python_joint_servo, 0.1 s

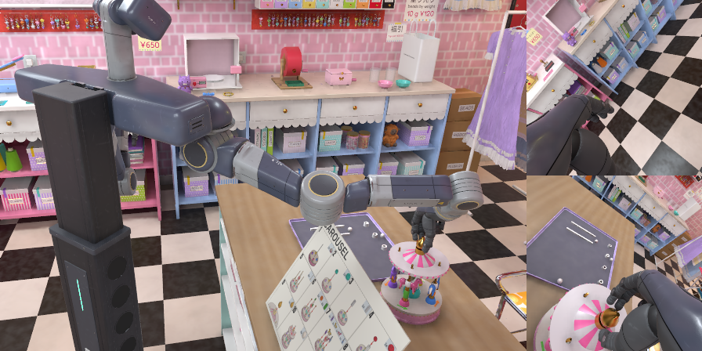R joints 85 83 -68 27 104 -94 -91, 341 -685 204, 0 0 -100, 84 55 0, 35, tips 15 21 124, 24 72 125, 6 72 125, -10 40 66, -22 40 59. L joints 21 27 11 122 1 -112 -9, 410 368 219, 0 0 -100, -92 -39 1, 96, tips 15 12 123, 21 -106 124, 4 -106 125, -13 -107 122, -28 -104 102. Torso joints 616. Base. Camera -703 -842 858, 77 47 -44, 53 -85 3
right.servo_j([1.483, 1.441, -1.192, 0.465, 1.822, -1.644, -1.589])
right.gripper.move(0.035)
right.move_thumb(0.015, 0.021, 0.124)
right.move_index(0.024, 0.072, 0.125)
right.move_middle(0.006, 0.072, 0.125)
right.move_ring(-0.010, 0.040, 0.066)
right.move_little(-0.022, 0.040, 0.059)
left.servo_j([0.366, 0.470, 0.193, 2.134, 0.015, -1.962, -0.152])
left.gripper.move(0.096)
left.move_thumb(0.015, 0.012, 0.123)
left.move_index(0.021, -0.106, 0.124)
left.move_middle(0.004, -0.106, 0.125)
left.move_ring(-0.013, -0.107, 0.122)
left.move_little(-0.028, -0.104, 0.102)
torso.move(0.616)
base.move(0.000, 0.000, 0.000)

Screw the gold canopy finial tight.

right.servo_j([1.484, 1.439, -1.192, 0.467, 1.821, -1.642, -1.587])
right.gripper.move(0.034)
right.move_thumb(0.015, 0.023, 0.124)
right.move_index(0.024, 0.070, 0.125)
right.move_middle(0.006, 0.070, 0.125)
right.move_little(-0.021, 0.040, 0.059)
